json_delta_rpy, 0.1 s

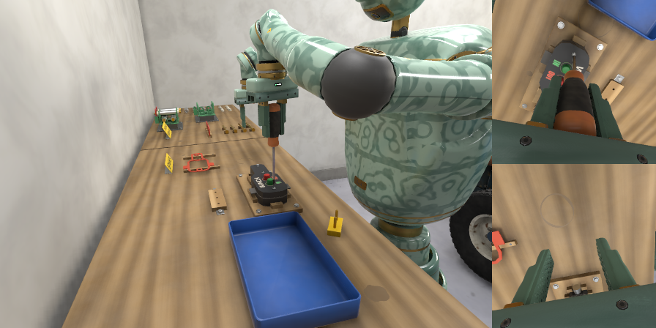R 400 -314 148, 0 0 -100, -100 -2 0, 50. L 425 38 207, -1 1 -100, 96 26 0, 29. Base. Camera 611 670 375, -17 -92 -35, -98 20 -5

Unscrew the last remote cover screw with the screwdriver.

{"left": {"position": {"x": -0.5, "y": 0.0, "z": -2.5}, "rotation": {"roll": 0.0, "pitch": -0.1, "yaw": -0.3}, "grip": 0.00}}
